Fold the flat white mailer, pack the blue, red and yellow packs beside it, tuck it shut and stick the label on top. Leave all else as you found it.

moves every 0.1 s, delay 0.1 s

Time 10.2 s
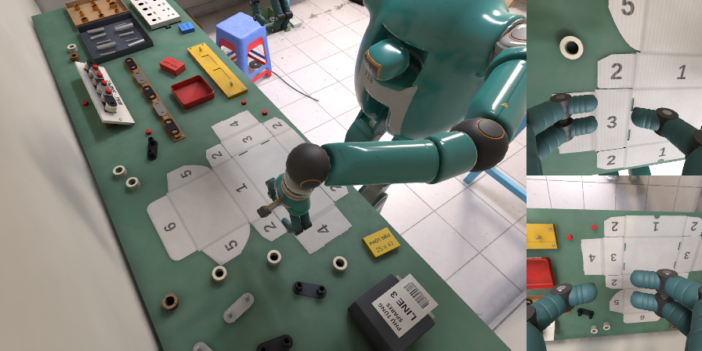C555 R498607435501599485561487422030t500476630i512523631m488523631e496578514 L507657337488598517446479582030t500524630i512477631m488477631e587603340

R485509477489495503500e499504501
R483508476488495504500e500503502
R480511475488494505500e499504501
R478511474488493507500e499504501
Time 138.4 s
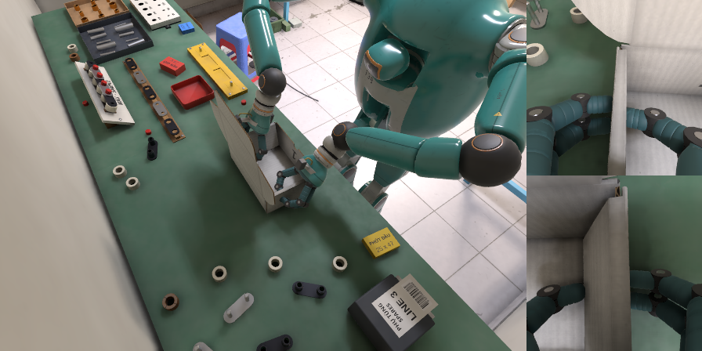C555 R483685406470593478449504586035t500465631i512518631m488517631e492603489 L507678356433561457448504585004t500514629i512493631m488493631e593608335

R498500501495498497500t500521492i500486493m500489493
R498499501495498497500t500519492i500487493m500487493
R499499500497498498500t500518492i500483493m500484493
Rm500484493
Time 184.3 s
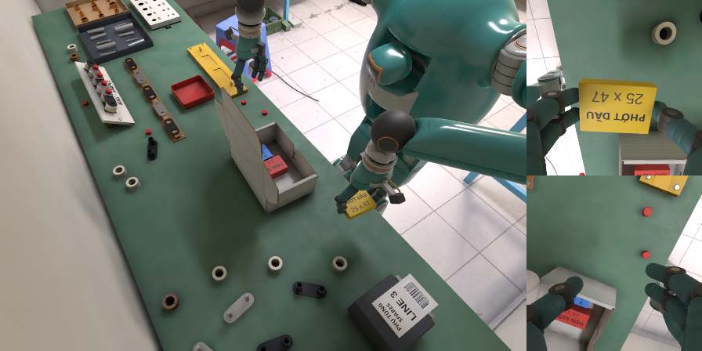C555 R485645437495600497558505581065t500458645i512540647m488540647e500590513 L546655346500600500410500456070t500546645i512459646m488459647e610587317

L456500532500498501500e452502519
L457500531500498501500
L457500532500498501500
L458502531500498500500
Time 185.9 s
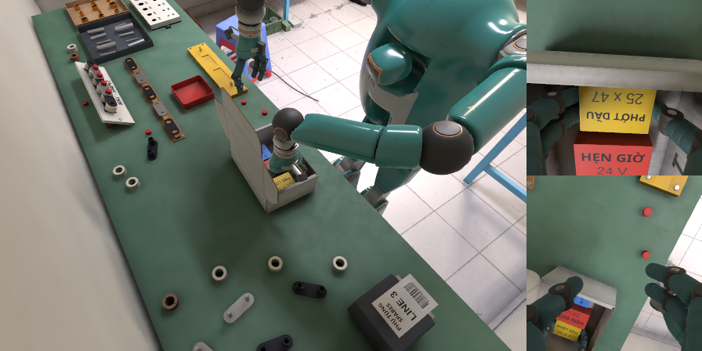C555 R485645437495600497558505581065t500458645i512540647m488540647e500590513 L509681371500600500413500451070t500546645i512459646m488459647e574605340

hold
hold
R498495499497501497500t500509500i500492500m500492500 Lt500495500i500504500m500504500
R495489497493502493500t500512500i500488500m500488500 Lt500499500i500500501m500500501
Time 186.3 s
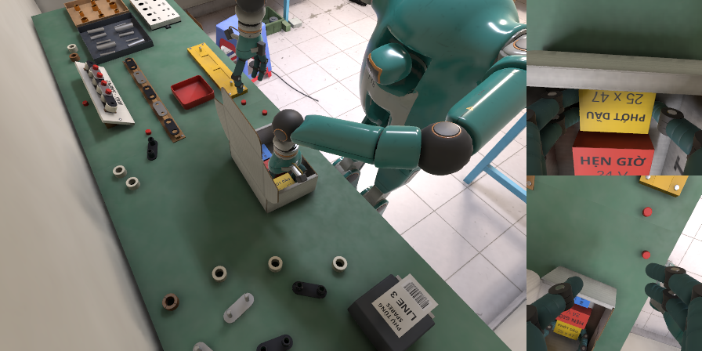C555 R485645437496600497559505581064t500459645i512540647m488540647e500590514 L509682371500600499413500451070t500546645i512459646m488459647e573605340

R491480495488504488500t500512500i500488500m500488500 Lt500501500i500498500m500498500
R489472493483506483500t500512500i500488500m500488500 L500499500t500503500i500498500m500497500
R487467492479508480500t500503500i500498500m500498500 L500495500t500504500i500497499m500497499
R486466491478508479500t500506499i500495499m500495499 L500489500t500505500i500493500m500494500
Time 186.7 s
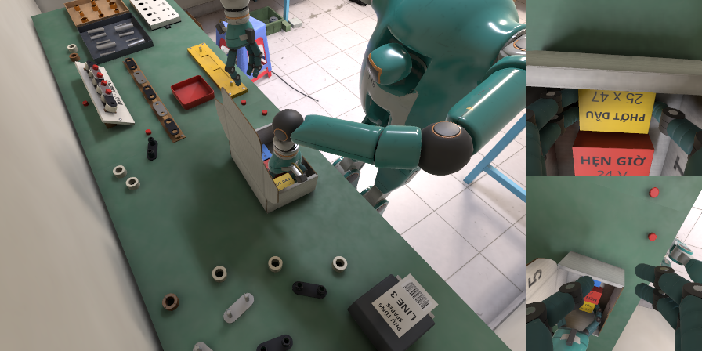C555 R482635434515596476566509575036t500473646i512526647m488526647e501591517 L509681371500600500413500451075t500548645i512457647m488456647e574605340

R485468489478508478500t500501500i500499500m500499500 L500479500t500503500i500494500m500495500
R484472486478508479500t500505499i500496499m500496499 L500471499t500501500
R480478481477508479500t500502500i500498500m500497500 L501465499t500499500
R477485477477508479500t500502500m500498500 L504464499
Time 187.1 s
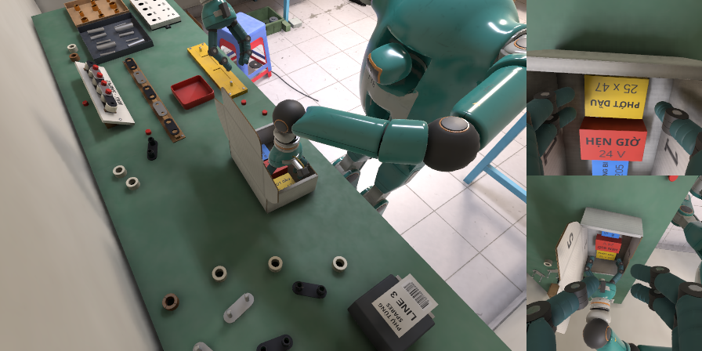C555 R475620427538573443578508563030t500477645i512524646m488524646e500597516 L509671371500600499413500451083t500551645i512451647m488451647e575598338

R477491473478507479500t500505499i500496499m500496499 L511465494
R478493470479507480500t500501500i500499500m500499500 L519467490500501500500e518477485
R486496468483507484500t500504499i500497499m500497499 L527471482500506500500
R495500469488505488500t500497501i500501501m500501501 L531476475499513500500
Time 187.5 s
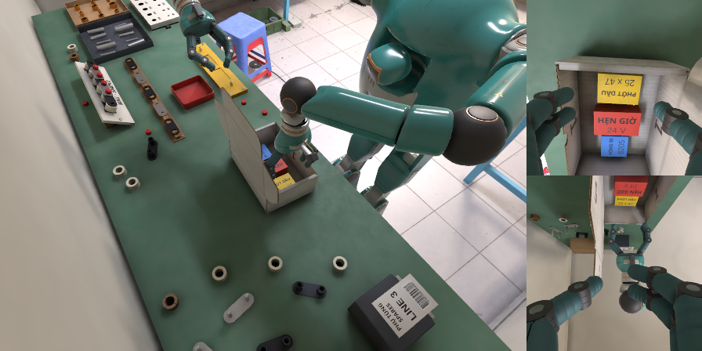C555 R466616415548537421585501552025t500480645i512521646m488521646e498607504 L515656368500600499412499453083t500551645i512451647m488451647e582589332

R502502475493503493500 L531480468498521501500
R505503482i500501501 L528483464498526502500
R504502492 L525486464499527501500
L523487466498526501500
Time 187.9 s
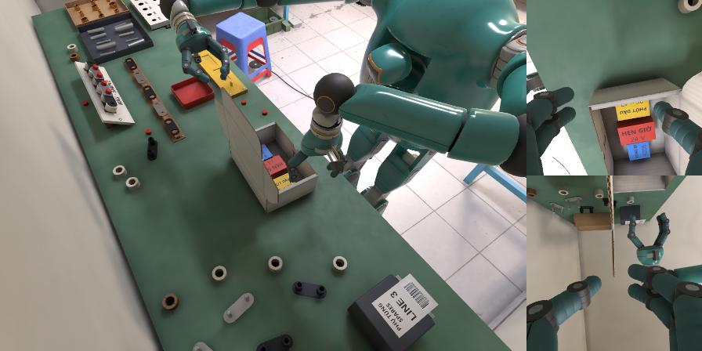C555 R467616405548526416587498549028t500477645i512522647m488522647e498611500 L528648354497600498401496484083t500551645i512451647m488451647e599585322

L517490475498520501500
L511494485499512500500
L505498493500506499500
hold
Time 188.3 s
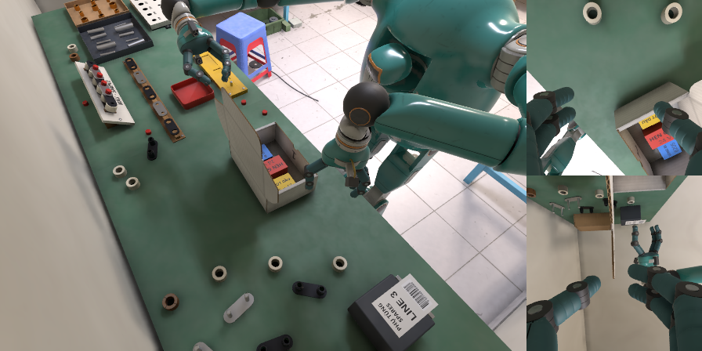C555 R467616405548526416587498549028t500477645i512522647m488522647e498611500 L535644345495600497401496509083t500551645i512451647m488451647e607584319

hold
R500500500
R500500499
R501501497
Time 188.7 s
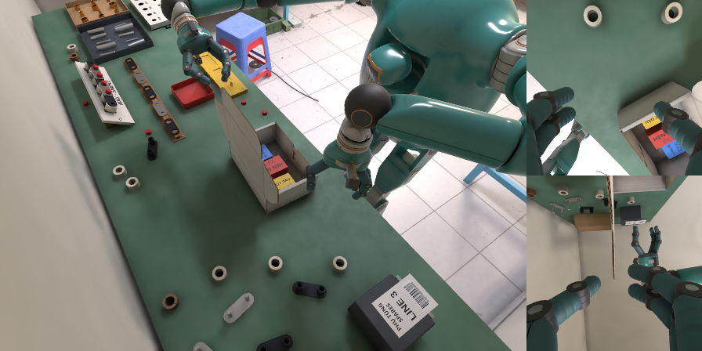C555 R467616405548526416587498549028t500477645i512522647m488522647e498611500 L535644345496600497401496510083t500551645i512451647m488451647e607584319

R504502494
R507504489
R509505485499500500500
R510505482
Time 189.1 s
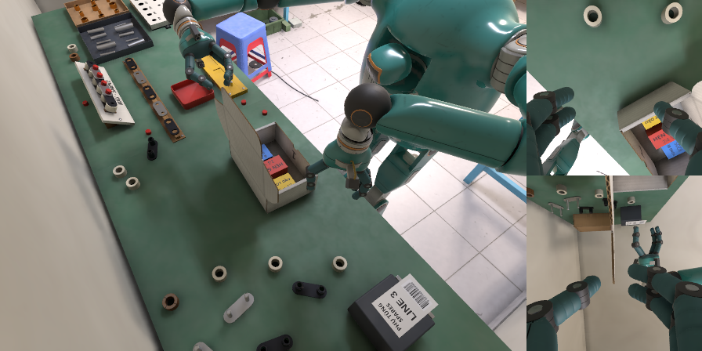C555 R469618400548526416587498549028t500477645i512522647m488522647e498612499 L535644345496600497401496510083t500551645i512451647m488451647e607584319

R510505483
R507504487
R504502492 L500499500
R502501496
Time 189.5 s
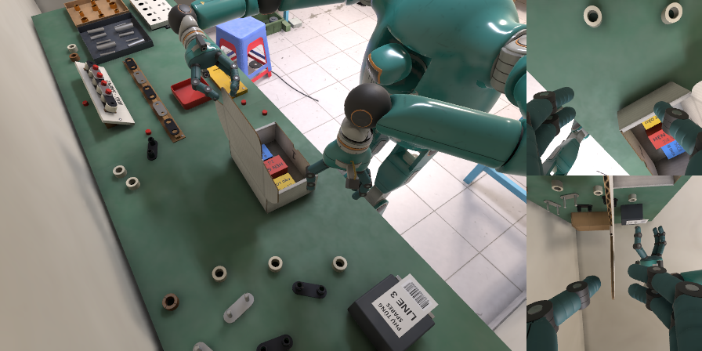C555 R473619395548526416587498549028t500477645i512522647m488522647e498614496 L535644345496600497401496510083t500551645i512451647m488451647e607584319

hold
hold
hold
Rt500504500i500496500m500496500 L498498498500504500500t500495500i500504500m500504500
Rt500505500i500495500m500495500 L496494496500510500500t500487500i500512500m500511500
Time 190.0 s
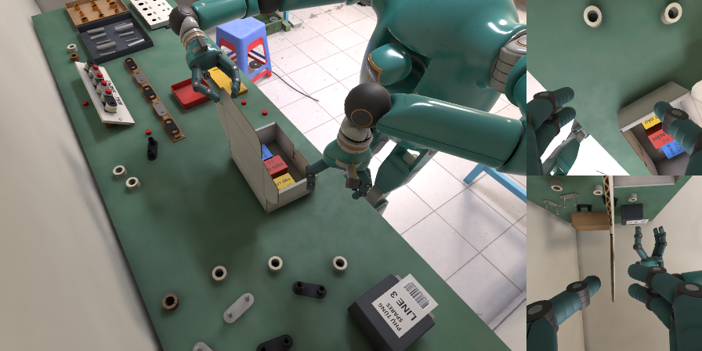C555 R473620394548526416587498549028t500477645i512522647m488522647e498614496 L535644344496600497401496511083t500551645i512451647m488451647e606584319

Rt500505500i500495500m500495500 L493488494500518499500t500488500i500512500m500511500
R500500501500500501500t500505500i500495500m500495500 L490483491499525499500i500512500m500512500
R502500502497500505500t500505500i500495500m500495500 L488480490499530499500t500492500i500512500m500512500
R505500503494500511500t500505500i500495500m500495500e501501515 L488479490500532498500t500489500i500512500m500512500
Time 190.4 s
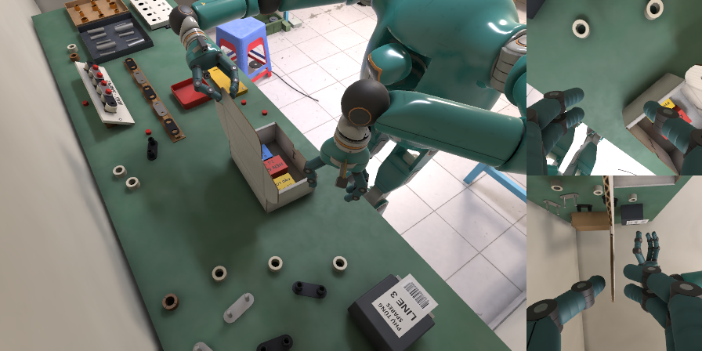C555 R473620394547526416587500549016t500483645i512516647m488516647e498614498 L531638341496600498408497540058t500538645i512464647m488463647e604583320

R508501504491500517500t500505500i500495500m500495500 L488479489500532498500t500488500i500512500m500512500
R510502505488500522500t500505500i500495500m500495500 L488479489499532499500t500489500i500505500m500506500
R511505506487499524500t500505500i500495500m500495500 L488482490499532499500t500495500i500505500m500506500
R511504506487499524500t500505500i500495500m500494500 L488483491499531501500t500498499m500503499
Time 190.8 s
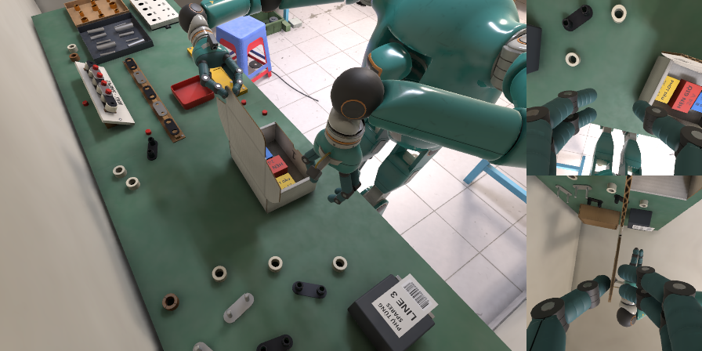C555 R476620396540525412583531546005t500489646i512511647m488511647e499618507 L526629337499600500438499578033t500525646i512475647m488475647e598582323

R510506505487500524500t500500499i500499500m500494500 L489488493499531504500t500492497i500509498m500508498
R509508505487500524500t500508496i500494497m500496498 L491494495500531507500t500497499i500502499m500503499
R509510504487499524500t500520490i500485493m500489494 L491499497501530510500t500493499i500505499m500505499e510502494
R508511503487499524500t500531482i500477488m500482489 L491500498501530512500t500503502i500497501m500498501
